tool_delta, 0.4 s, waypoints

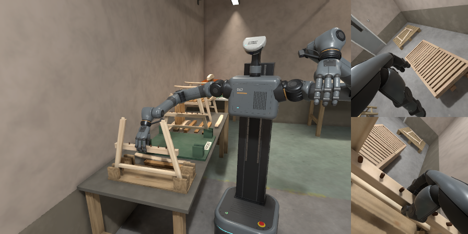R -196 510 1121, 0 100 0, -33 0 -95, 19, tips 16 26 123, 25 61 124, 6 62 124, -14 62 121. L 498 154 716, 0 100 0, 49 0 87, 96, tips 17 13 122, 29 -106 123, 6 -107 125, -18 -107 121. Base. Camera 703, -1 27 96, 100 4 0

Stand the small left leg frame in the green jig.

R500500437499500500485t507545477i498472487m500488495r501492497 L501499500
